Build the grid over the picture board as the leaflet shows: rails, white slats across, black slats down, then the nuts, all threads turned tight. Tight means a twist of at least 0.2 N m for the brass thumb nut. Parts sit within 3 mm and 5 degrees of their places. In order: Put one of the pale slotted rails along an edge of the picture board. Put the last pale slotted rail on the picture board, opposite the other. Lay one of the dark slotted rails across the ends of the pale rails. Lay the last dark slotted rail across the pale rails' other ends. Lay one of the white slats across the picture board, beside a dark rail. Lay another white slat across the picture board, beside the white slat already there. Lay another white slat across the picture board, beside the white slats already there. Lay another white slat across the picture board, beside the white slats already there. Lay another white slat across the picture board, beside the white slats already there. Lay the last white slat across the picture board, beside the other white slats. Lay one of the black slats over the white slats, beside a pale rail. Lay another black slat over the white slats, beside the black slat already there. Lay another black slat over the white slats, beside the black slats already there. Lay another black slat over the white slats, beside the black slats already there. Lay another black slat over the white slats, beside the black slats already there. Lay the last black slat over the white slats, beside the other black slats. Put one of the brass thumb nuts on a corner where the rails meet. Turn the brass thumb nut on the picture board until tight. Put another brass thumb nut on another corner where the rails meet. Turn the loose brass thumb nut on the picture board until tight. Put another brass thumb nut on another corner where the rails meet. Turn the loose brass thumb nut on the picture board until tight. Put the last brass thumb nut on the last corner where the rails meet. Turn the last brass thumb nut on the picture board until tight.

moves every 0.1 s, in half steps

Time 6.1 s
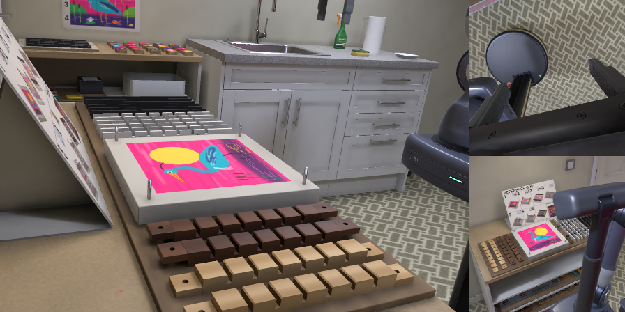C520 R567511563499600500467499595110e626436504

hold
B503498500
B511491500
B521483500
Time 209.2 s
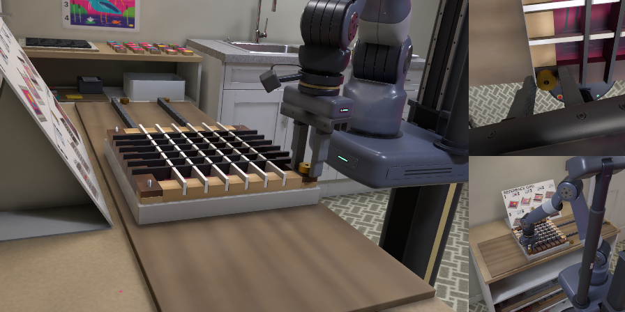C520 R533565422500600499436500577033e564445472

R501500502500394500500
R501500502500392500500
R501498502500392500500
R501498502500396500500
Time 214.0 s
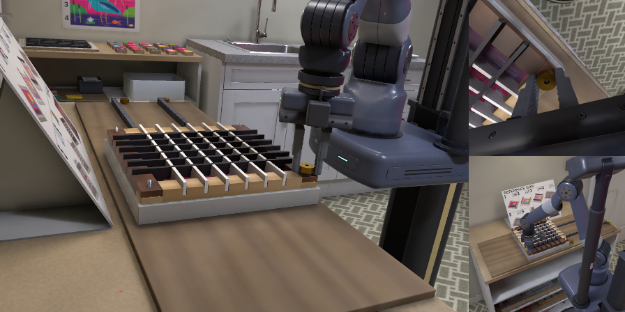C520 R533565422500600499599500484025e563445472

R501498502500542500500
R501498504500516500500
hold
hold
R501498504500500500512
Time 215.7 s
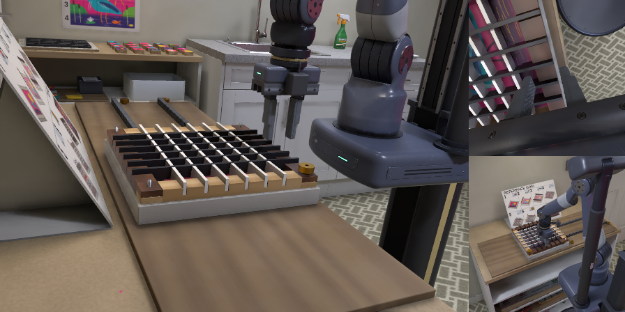C520 R523559448500600499588501547037e565438489

R467500585502422499500
R466498583500422500500
R468498582500422500500
R469500584500422500500
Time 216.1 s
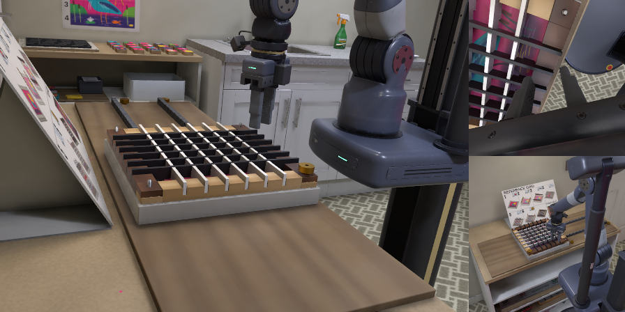C520 R515559467500600499547501588037e564437496

R467500585502420499500
R466502583502422499500
R467504579500424500500
R471508571500432500500
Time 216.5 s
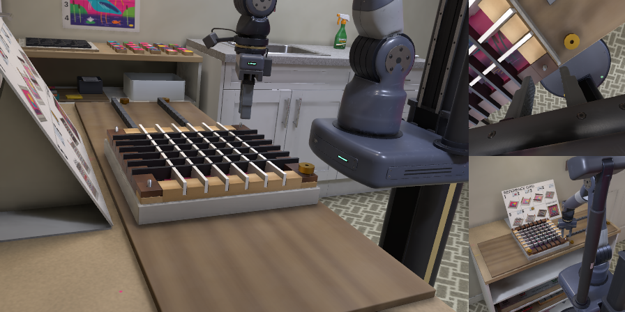C520 R508560485501600499489501599037e562437502

R476512559502446501500
R483514542502464501500
R489518526
R496514514500496500500
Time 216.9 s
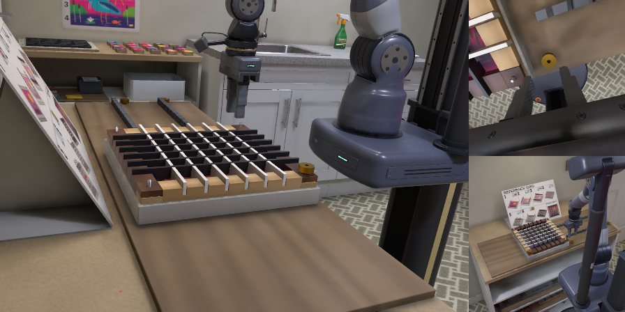C520 R504563495500600500462500593037e557438504

R497506505
hold
R500500500
hold
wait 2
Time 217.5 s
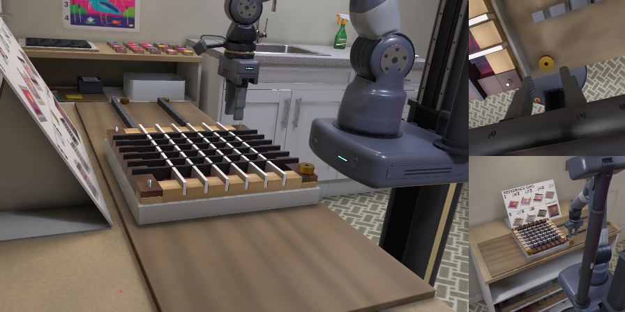C520 R504564495500600500462500592037e556439504

R500500500
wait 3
R500512500
R500524500
R500526500501500502500
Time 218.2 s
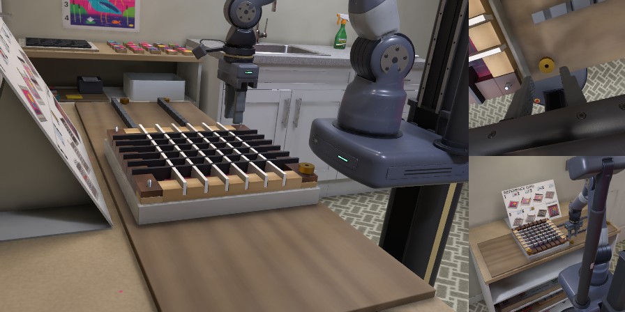C520 R504567495500600500462500592037e553440504

R500526500499500502500
R500530500
R501532502
R501532502
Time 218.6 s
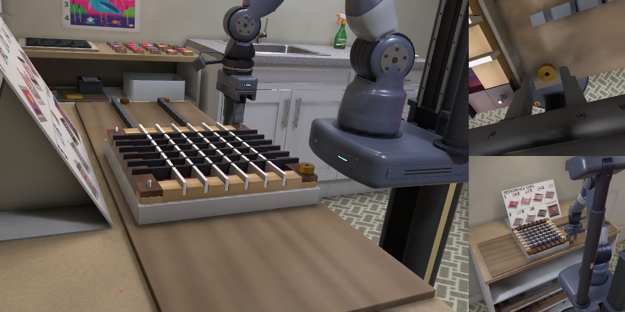C520 R504573495499600500462500592037e548442503

R502532501
R500520500
R500508500
hold
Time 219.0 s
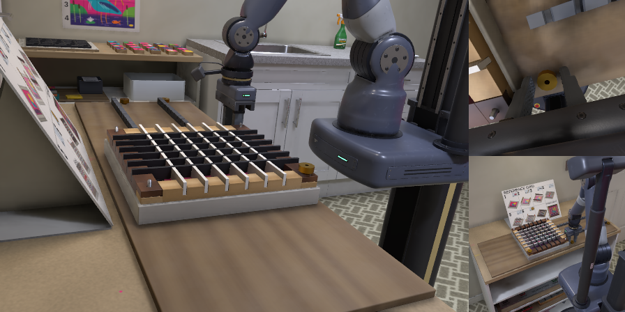C520 R503578495499600500462500592037e543445502

hold
hold
R501500502500500500463
hold
hold
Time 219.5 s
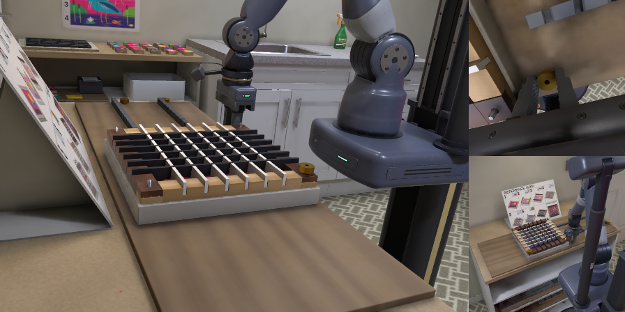C520 R503578495499600500462500592025e543445502

hold
hold
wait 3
R502474499
R502450499500496500500
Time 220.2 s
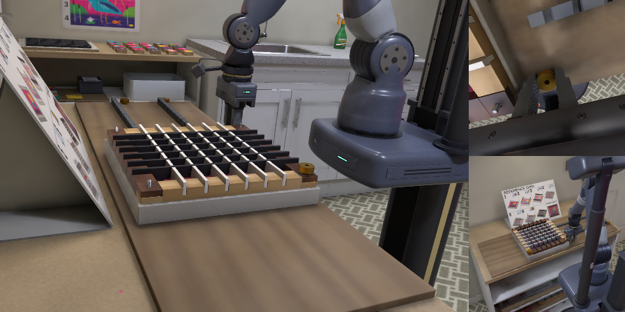C520 R504575495499600500461500592025e545444502

R501448498500474500500
R501458496500450500500
R503468495500434500500
R503476497500428500500
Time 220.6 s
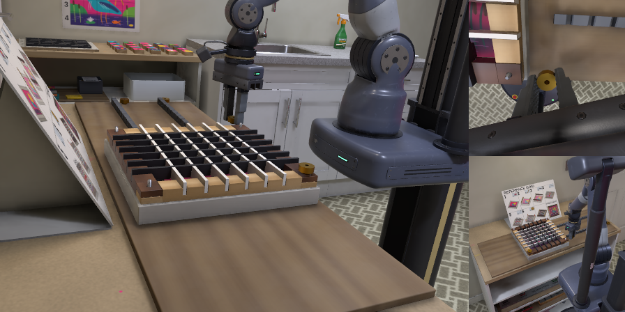C520 R504566494499600500428500570025e554440503

R503480495500426500500
R502480493502424499500
R502480493502422499500
R504480493499424498500
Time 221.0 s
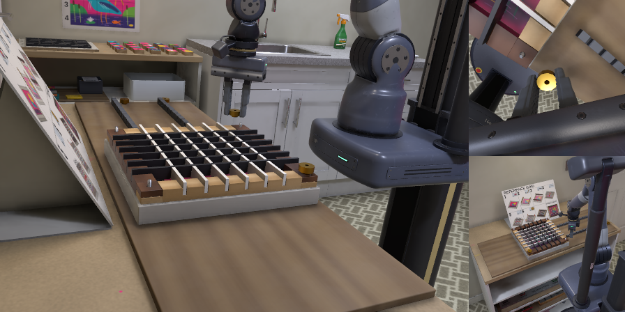C520 R504562493499600500402499518025e558438503

R503482491499424498500
R503484491500424500500
R505484488500424500500
R505482488499424498500
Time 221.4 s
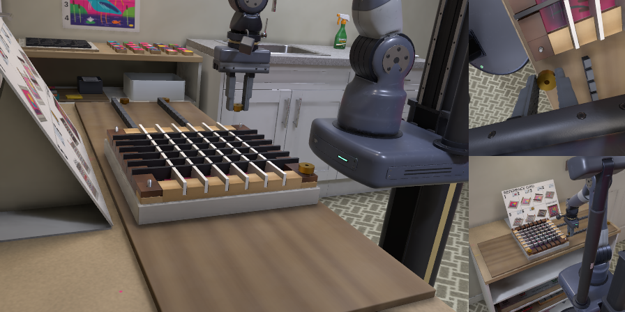C520 R505558490500600500408500461025e561437503

R505484488499424498500
R506486486498422501500
R504486486498424501500
R504486486500426500500
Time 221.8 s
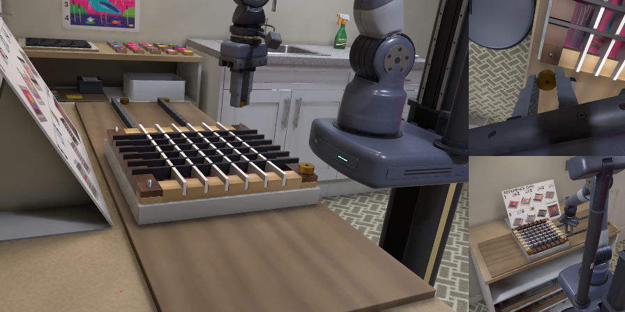C520 R506555487500600500445500416025e564436503

R506488486499428498500
R506490486499432498500
R504492486500440500500
R503492491498454501500
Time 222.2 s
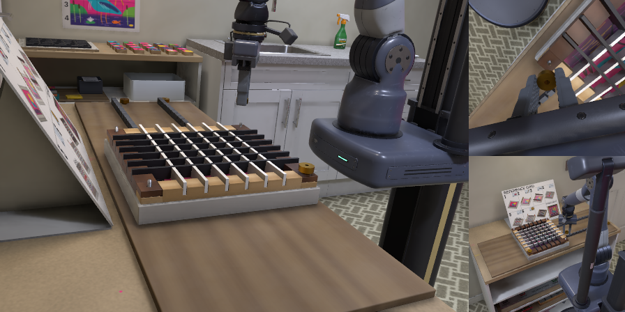C520 R507553483500600500490500400025e566436502

R502494493498466501500
R501496496500478500500
R501498498500488500500
hold
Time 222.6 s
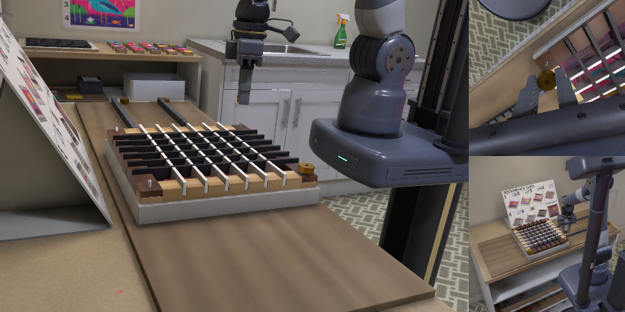C520 R508552482500600500506500400025e567436502

hold
R501500502
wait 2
R501516502
R501534502
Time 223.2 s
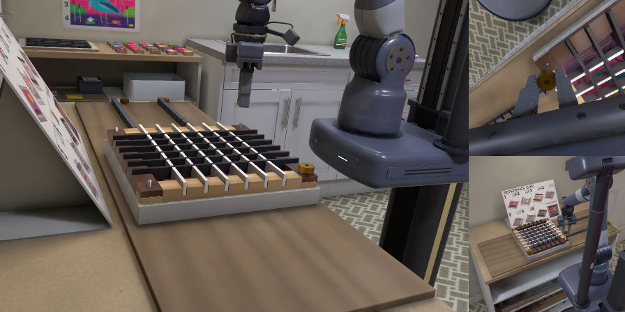C520 R508555483500600500505500400025e566436502

R500542500
R501538502
R501528502
R501516502
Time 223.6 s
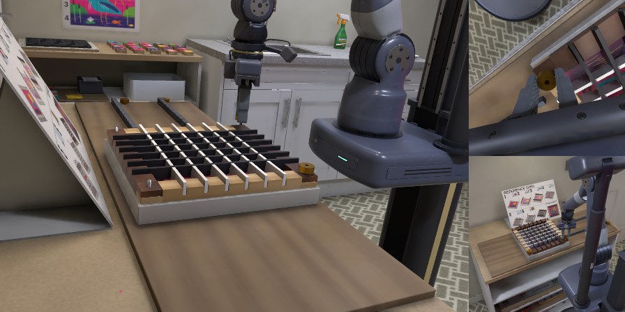C520 R508562483500600500505500400025e559438500

R502512499
R502512499
hold
hold
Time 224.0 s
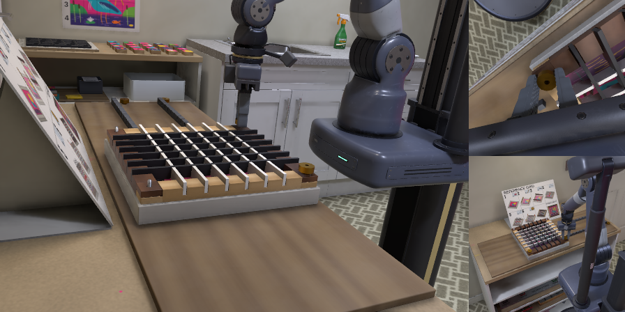C520 R508564482500600500505500400025e557439499

R501502502501546502500
R501502502501592502500
R501502502498606501500
R501502502500610500500
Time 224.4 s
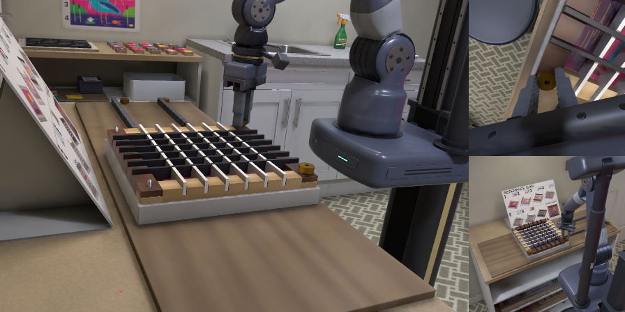C520 R508564482499600500444499417025e558439499

R501500502500610500500
R501500502500608500500
R501500502500608500500
R501500502500608500500
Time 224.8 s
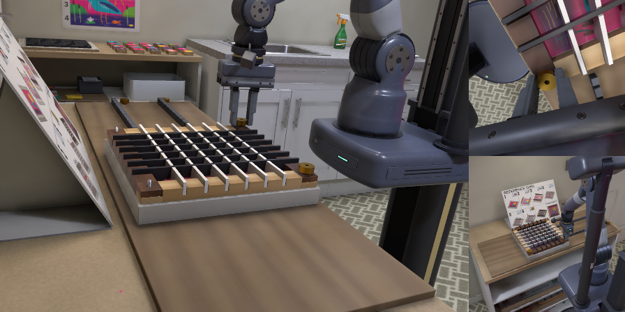C520 R508564482499600500401499485024e558439499

R501500502500608500500
R501500502500608500500
R501500502500610500500
R501500502501610502500
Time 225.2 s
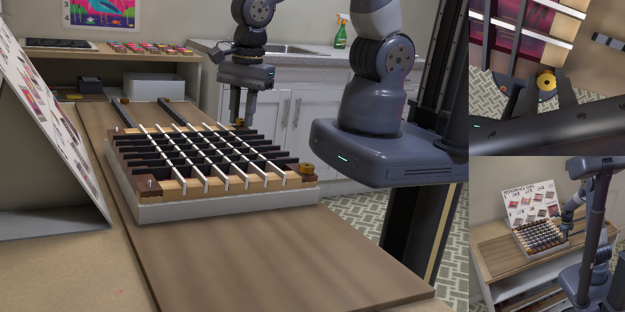C520 R508564482500600500416500554024e557439499

R501500502501608502500
R501500502500606500500
R501500502500608500500
R501500502501610502500
